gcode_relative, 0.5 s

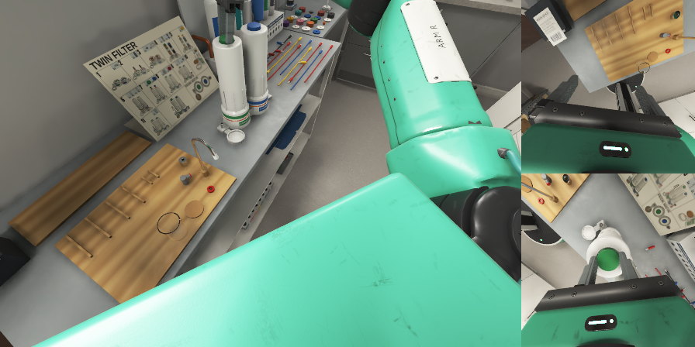R 753 -220 321, 0 17 -99, 100 6 1, 41. L 403 299 383, 0 0 -100, 0 -100 0, 110. Base. Head -25 57. Camera 117 -29 584, 49 -24 -84, -43 -90 0

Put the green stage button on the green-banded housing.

T1 G91 G1 X-0.2 Y-0.8 Z7.6 A0.0 B0.0 C0.0 S31.3
